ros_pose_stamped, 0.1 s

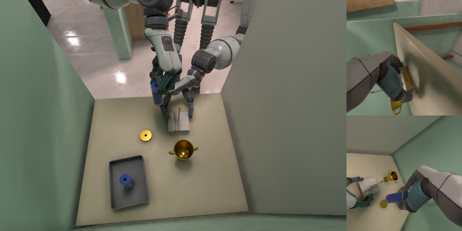R 730 -13 252, 30 -27 -91, 71 70 3, 17, tips 21 31 153, 23 80 154, 9 56 79. L 694 56 30, 84 25 -48, -28 96 1, 81, tips 20 -8 153, 29 -111 155, 5 -106 154. Base. Camera 1065 111 723, -46 -10 -88, -24 97 2
right_pose: {position: {x: 0.7300, y: -0.0126, z: 0.2523}, orientation: {x: 0.382, y: 0.900, z: -0.066, w: 0.196}}
right_gripper: {position: 0.0167}
right_thumb: {thumb_x: 0.0211, thumb_y: 0.0309, thumb_z: 0.1531}
right_index: {index_x: 0.0232, index_y: 0.0801, index_z: 0.1542}
right_middle: {middle_x: 0.0090, middle_y: 0.0558, middle_z: 0.0790}
left_pose: {position: {x: 0.6939, y: 0.0560, z: 0.0300}, orientation: {x: -0.121, y: 0.851, z: 0.076, w: 0.505}}
left_gripper: {position: 0.0810}
left_thumb: {thumb_x: 0.0204, thumb_y: -0.0076, thumb_z: 0.1530}
left_index: {index_x: 0.0286, index_y: -0.1115, index_z: 0.1546}
left_middle: {middle_x: 0.0050, middle_y: -0.1064, middle_z: 0.1542}
base: {forward: 0.0000, left: 0.0000, turn_left: 0.000}

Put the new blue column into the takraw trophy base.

right_pose: {position: {x: 0.7261, y: 0.0352, z: 0.2656}, orientation: {x: 0.343, y: 0.917, z: -0.056, w: 0.196}}
right_gripper: {position: 0.0017}
right_thumb: {thumb_x: 0.0232, thumb_y: 0.0542, thumb_z: 0.1470}
right_index: {index_x: 0.0266, index_y: 0.0591, index_z: 0.1475}
right_middle: {middle_x: 0.0090, middle_y: 0.0559, middle_z: 0.0790}
left_pose: {position: {x: 0.6941, y: 0.0561, z: 0.0259}, orientation: {x: -0.121, y: 0.853, z: 0.075, w: 0.503}}
left_gripper: {position: 0.0664}
left_thumb: {thumb_x: 0.0267, thumb_y: -0.0395, thumb_z: 0.1501}
left_index: {index_x: 0.0288, index_y: -0.0888, index_z: 0.1537}
left_middle: {middle_x: 0.0061, middle_y: -0.0963, middle_z: 0.1527}
base: {forward: 0.0001, left: 0.0000, turn_left: 0.000}
